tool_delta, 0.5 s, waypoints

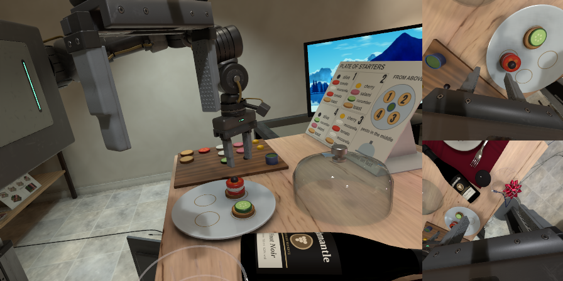R -44 43 236, 0 100 0, -61 0 -80, 110. L 37 259 635, 0 100 0, -79 0 -62, 54. Base. Camera 349, -5 30 95, 99 15 0

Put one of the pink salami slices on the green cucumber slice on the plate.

R500500500 L353357527500500500500 B500500500
